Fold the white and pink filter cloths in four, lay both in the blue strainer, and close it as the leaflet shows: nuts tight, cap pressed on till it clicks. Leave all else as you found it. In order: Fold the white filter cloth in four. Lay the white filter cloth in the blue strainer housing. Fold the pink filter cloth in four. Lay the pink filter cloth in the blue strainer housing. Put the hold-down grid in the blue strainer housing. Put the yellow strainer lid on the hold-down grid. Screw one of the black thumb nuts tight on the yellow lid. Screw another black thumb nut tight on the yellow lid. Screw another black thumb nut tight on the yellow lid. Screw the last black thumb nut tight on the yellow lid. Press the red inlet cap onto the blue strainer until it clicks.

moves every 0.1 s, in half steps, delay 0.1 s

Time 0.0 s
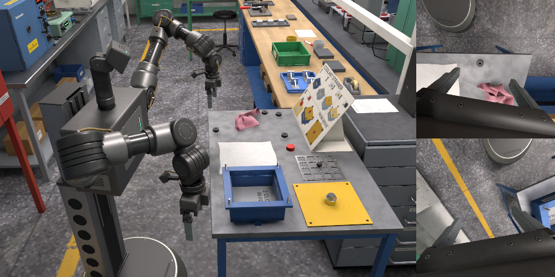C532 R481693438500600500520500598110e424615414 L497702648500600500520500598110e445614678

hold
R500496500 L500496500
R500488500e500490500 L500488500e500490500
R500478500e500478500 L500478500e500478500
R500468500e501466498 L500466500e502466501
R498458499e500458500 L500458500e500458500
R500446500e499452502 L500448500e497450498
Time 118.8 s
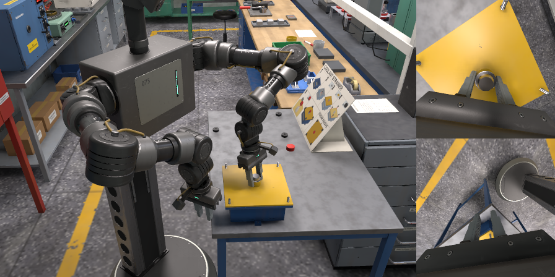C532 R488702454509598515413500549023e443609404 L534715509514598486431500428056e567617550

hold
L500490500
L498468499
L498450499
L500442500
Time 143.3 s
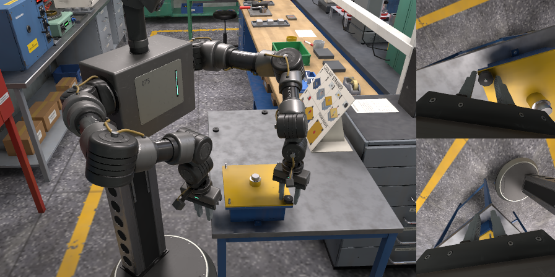C532 R489702454509598515413500549023e443609404 L559716485500600500404500530039e561619539

L499500502500372500500
L500500500500372500500e503514502
L500500500500374500500
L498500499500372500500e500500500
L500500500500372500500e501498498
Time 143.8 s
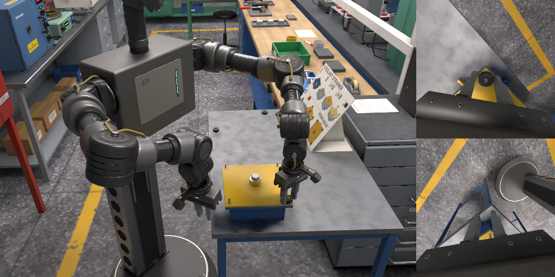C532 R489702454509598515413500549023e443609404 L559716485500600500432500427039e562623541

L500500500500370500500e499494497
L500500500500372500500e499496497
L499500502500372500500
L497500501502372501500e500502496
L500500500502372501500e497496496
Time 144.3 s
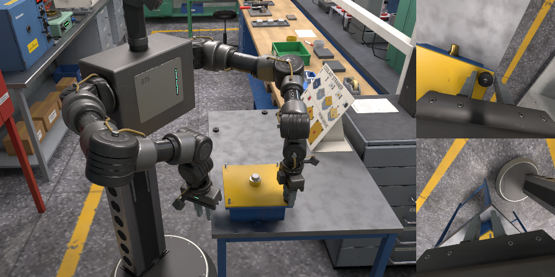C532 R488702454509598515413500549023e443609404 L559716485500600500536500407039e562623541

L501498498501370498500e497498496
L500498500501370498500e498498499
L499500502500372500500e499496502
L499500502500372500496e499500502
L500498500500372500500e500504504
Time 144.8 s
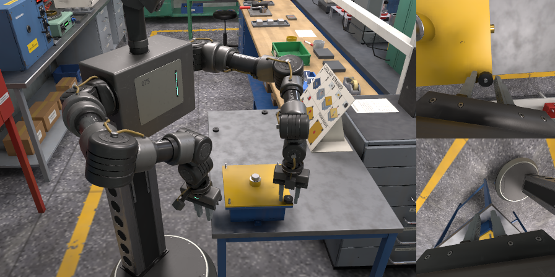C532 R488702454509598515413500549023e443609404 L559716485500600500600500493039e562622540

L500500500500388500461e503506499
L500500500500468500500
L500500500500558500490
L500500500500610500500e496470491
L500500500500622500500
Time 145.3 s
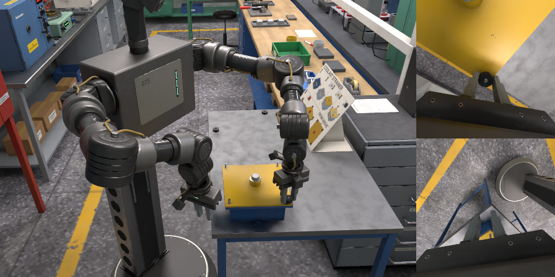C532 R488702454509598515413500549023e442609404 L559716485500600500598500521030e561620540

L500500500500622500500
L500500500500620500500
L500500500500620500500e489470487
L500500500500620500500
L500500500500620500500e496488495
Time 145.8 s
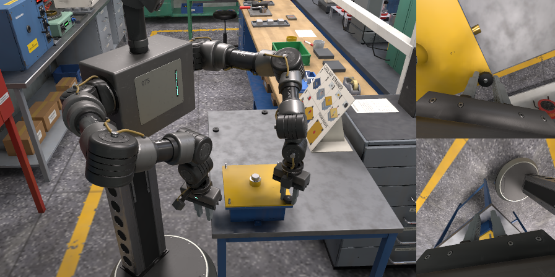C532 R489702454509598515413500549023e443609404 L559716485500600500566500425030e559613537

L500500500500622500500e500502500
L500500500500622500500e500504500
L500500500500620500500
L500500500500620500500e500500500
L500500500500620500500e504506505
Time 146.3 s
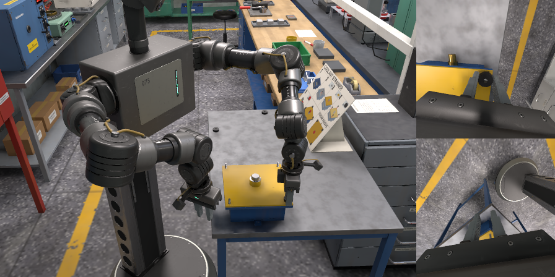C532 R489702454509598515413500549023e442609404 L559716485500600500466500406030e559613537

L500500500500620500500
L499500502500620500500e500500500
L499500502500620500500e500504500
L499500502500620500500e500504500
L499500502500622500500e500502500
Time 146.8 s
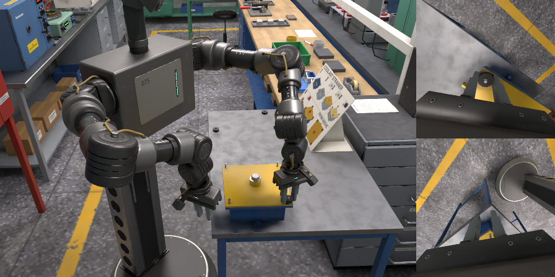C532 R489702454509598515413500549023e442610404 L559716485500600500401500483030e559613537

L500500500500620500500e500500500
L500500500500622500500e500498500
L500500500500622500500e500498500
L500500500500622500500e500500500
L500500500500616500500e498494499
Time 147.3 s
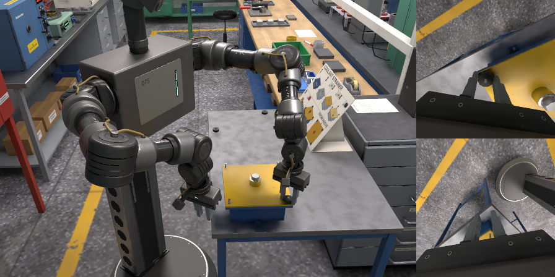C532 R488702454509598515413500549023e443610404 L559716485500600500436500577032e559613537

L500498500500578500500
L500498500
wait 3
L500498500500502500500
hold
L502498501
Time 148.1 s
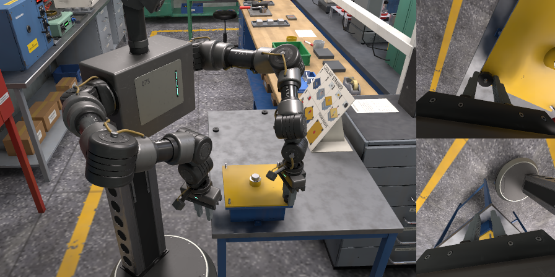C532 R488702454509598515413500549023e442610404 L559716485500600500475500597031e559612537

hold
hold
L502498501500536500500
L502498501500566500500
L500498500500556500500
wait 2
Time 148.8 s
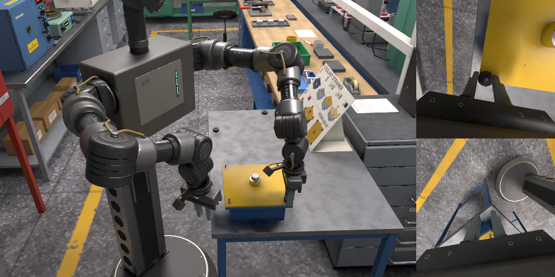C532 R489702454509598515413500549023e442610404 L560716485500600500506500600031e558610536

hold
L499498502500500500514
hold
hold
hold
L500484500
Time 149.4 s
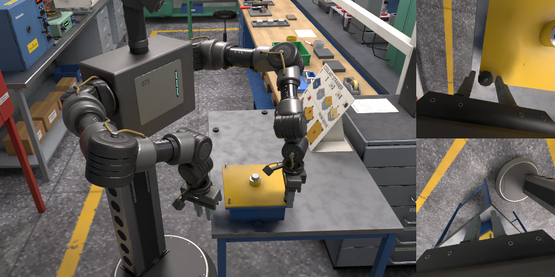C532 R488702454509598515413500549023e442610404 L559716485500600500506500600044e558610536

L500458500
L500438500
L498438499
L498454499
L500478500
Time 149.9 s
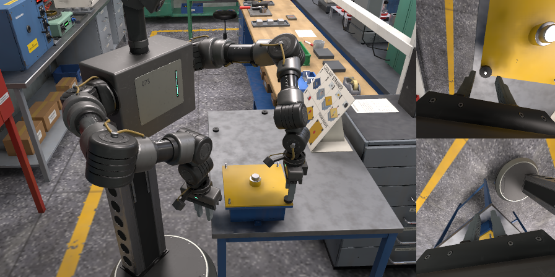C532 R488702454509598515413500549023e442610404 L559705485500600500506500600044e557601538

L500494500
hold
hold
hold
hold
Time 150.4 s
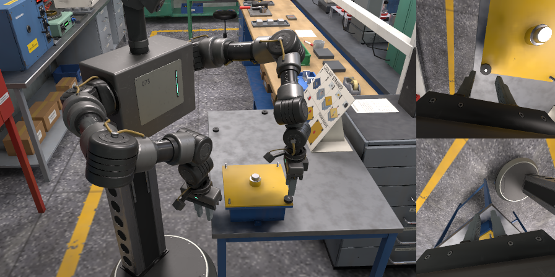C532 R489702454509598515413500549023e442610404 L560703485500600500506500600044e557600538

hold
L499502502
hold
hold
hold
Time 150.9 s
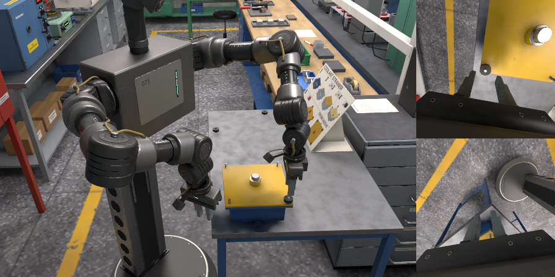C532 R489702454509598515413500549023e442610404 L559703485500600500506500600044e557600538

L502498524500486500500
L507498552500468500500
L514500590500446500500
L518500615500430500500
L521500631500420500500
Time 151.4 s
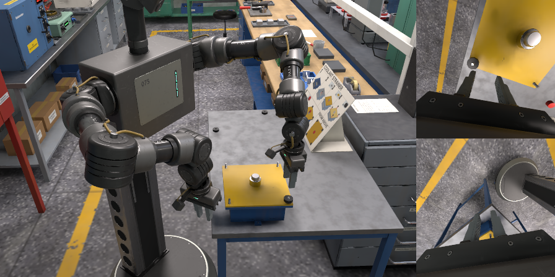C532 R488702454509598515413500549023e442610404 L562703500500600500473500596044e565600553

L519500637500416500500
L518500636500414500500
L518500636500414500500
L518498636502414501500e519524642
L518504636502414501500
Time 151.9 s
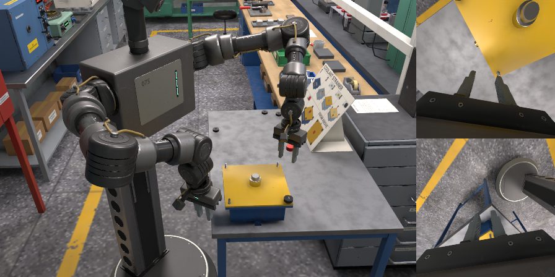C532 R488702454509598515413500549023e442610404 L566703535500600499415501552044e574603587

L517524629500414500500
L517548622500414500500
L515564616502414501500e486566611
L516564614502414501500
L517550622501416498500
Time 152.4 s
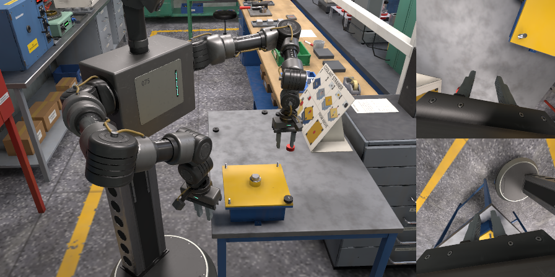C532 R489702454509598515413500549023e442610404 L571714566500600500402500479044e572616619

L519532630501416498500
L517522633500414500500
L517520633500414500500
L517520633500416500500
L519520634500416500500
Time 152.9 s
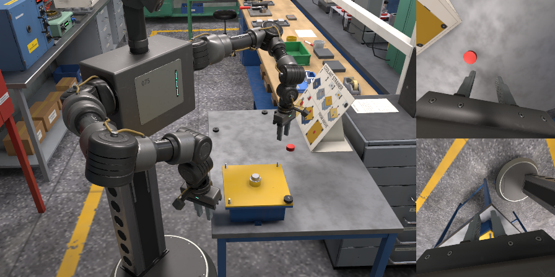C532 R488702454509598515413500549023e442610404 L575721599500600500443500418044e556623649

L519514634500416500500
L519508634501416498500
L518504636503414499500
L518502636503414499500
L520500635500416500500
